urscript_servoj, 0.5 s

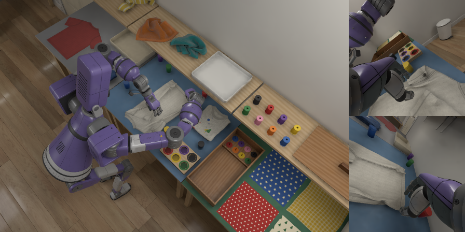R joints 115 32 -91 62 112 -50 -54, 666 -116 805, 12 -1 -99, 34 94 3, 36, tips 15 21 124, 21 72 125, 4 72 125, -13 73 122. L joints 121 33 -100 114 88 -42 -7, 426 -46 824, 0 -3 -100, -8 100 -3, 36, tips 15 -22 124, 21 -73 125, 4 -72 125, -13 -73 122. Torso joints 320. Base. Camera -7 -773 2353, 30 36 -88, 78 -62 1
servoj([2.0012, 0.5658, -1.5837, 1.0833, 1.9543, -0.8673, -0.9381]) # right
rq_move(160) # right
set_thumb([0.015, 0.021, 0.124]) # right
set_index([0.021, 0.072, 0.125]) # right
set_middle([0.004, 0.072, 0.125]) # right
set_ring([-0.013, 0.073, 0.122]) # right
servoj([2.1137, 0.5809, -1.7469, 1.9829, 1.5343, -0.7334, -0.1172]) # left
rq_move(160) # left
set_thumb([0.015, -0.022, 0.124]) # left
set_index([0.021, -0.073, 0.125]) # left
set_middle([0.004, -0.072, 0.125]) # left
set_ring([-0.013, -0.073, 0.122]) # left
set_torso([0.320])
set_base([0.000, 0.000, 0.0000])

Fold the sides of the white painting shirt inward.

servoj([1.9979, 0.5558, -1.5839, 1.0690, 1.9471, -0.8601, -0.9394]) # right
servoj([2.1050, 0.5624, -1.7439, 1.9718, 1.5304, -0.7286, -0.1180]) # left
rq_move(159) # left
set_thumb([0.015, -0.021, 0.124]) # left
set_base([0.000, 0.000, -0.0001])
